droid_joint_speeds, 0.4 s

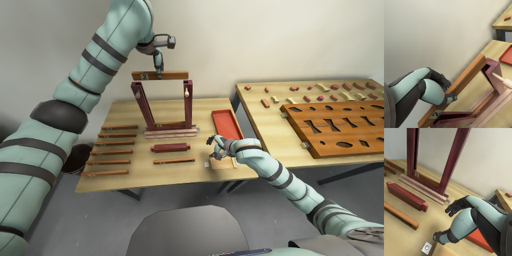R joints 15 37 -28 134 48 -90 87, 400 -126 838, 1 39 -92, 100 -3 0, 49, tips 13 8 104, 18 70 106, 3 70 106. L joints 83 26 -31 81 90 -131 92, 600 56 1082, -10 0 -99, -99 6 10, 7, tips 14 -31 104, 18 -51 104, 4 -50 102. Torso joints 229. Base. Camera 147 -10 1344, 59 -8 -80, -11 -99 2

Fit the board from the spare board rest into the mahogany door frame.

[0.00, 0.00, 0.00, 0.00, 0.00, 0.00, 0.00, 0.39, 0.000, 0.000, 0.000, 0.000, 0.000, 0.000, 0.000, 0.000, 0.000, -0.15, 0.02, 0.05, 0.15, -0.17, 0.19, -0.16, 1.00, 0.000, 0.000, 0.000, 0.000, 0.000, 0.000, 0.000, 0.000, 0.000, 0.000, 0.000, 0.000, 0.000]
